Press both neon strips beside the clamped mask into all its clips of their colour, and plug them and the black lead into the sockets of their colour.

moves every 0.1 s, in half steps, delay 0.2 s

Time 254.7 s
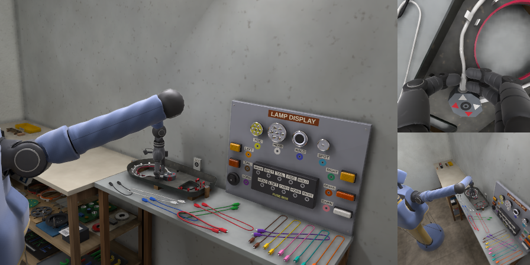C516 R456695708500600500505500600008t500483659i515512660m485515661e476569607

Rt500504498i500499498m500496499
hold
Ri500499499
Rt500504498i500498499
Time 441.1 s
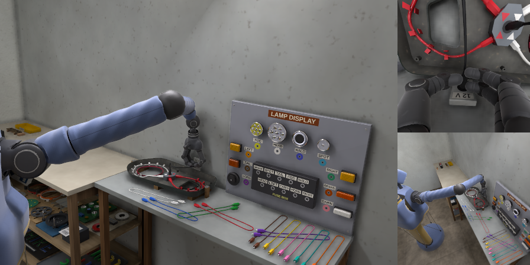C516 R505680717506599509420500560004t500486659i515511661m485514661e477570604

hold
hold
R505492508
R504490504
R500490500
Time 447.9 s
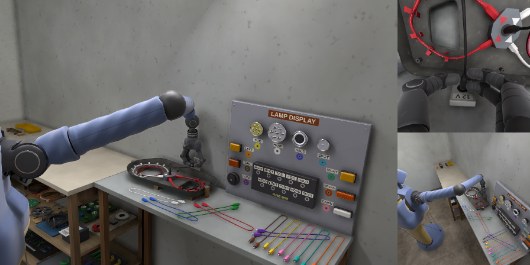C516 R504679716506599509420500560011t500482659i515515660m485516661e478570602

Rt500499500i500495500m500501499
Rt500499499i500495500
Rt500503498i500498499m500495499
Ri500499498m500495499
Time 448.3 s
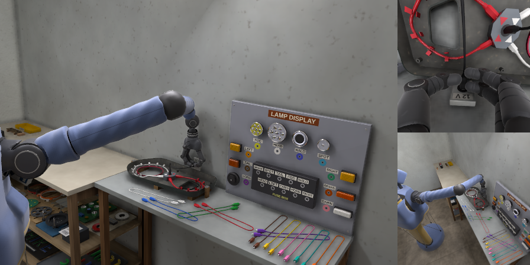C516 R504679716506599509420500560006t500484659i515510660m485514660e478570602

Rt500505498i500499498m500495499
Rt500503498
Rt500503499m500495498
hold
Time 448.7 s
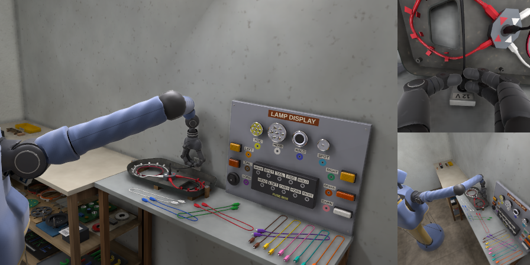C516 R504679716506599509420500560003t500485658i515508659m485513661e478570602

Rt500502499
hold
hold
R498500498t500501500m500497499
R498502496t500501500m500500501
Rt500499500i500501500m500501500
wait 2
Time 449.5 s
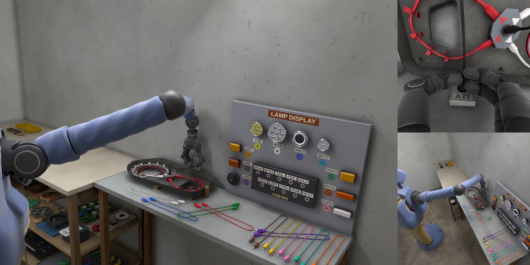C516 R504679716506599509420500560003t500485658i515508659m485514661e478570602

Ri500501500
Ri500498501m500499499
Rt500504499i500499500m500496498
hold
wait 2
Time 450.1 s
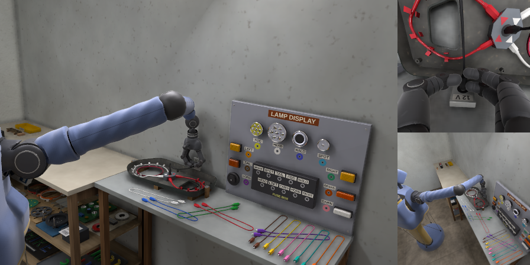C516 R504680716506599509420500560005t500484658i515508659m485515661e478570602

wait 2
Rt500502499i500501500m500497499
Rt500499499i500505500m500500499
Rt500495500i500510501m500504499
Rt500493501i500511501m500506500
Rt500494501m500506500
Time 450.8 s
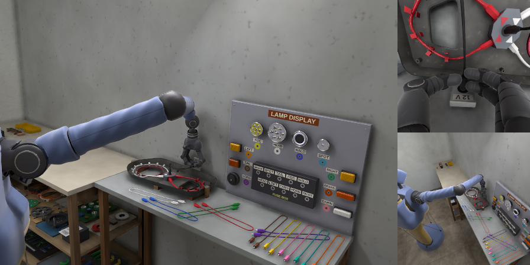C516 R504680716506599509420500560006t500484658i515511659m485515660e478570602

Rt500497500m500503500
hold
hold
hold
hold
